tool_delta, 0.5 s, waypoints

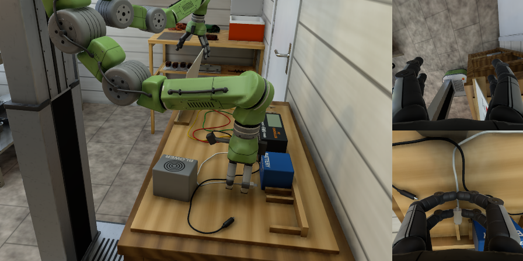R 120 494 694, -4 100 0, 19 1 98, 0, tips 19 -7 131, 18 5 132, -18 13 130, -18 -14 130. L -4 367 1618, -12 98 15, 91 17 -37, 126, tips 18 74 147, 18 -74 147, -18 -74 147, -18 74 147. Base. Camera 535, 1 44 90, 100 -3 0

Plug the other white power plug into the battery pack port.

R505567501500501492500t500514489i500477481m500480487r500521487 L500501500 B500500500
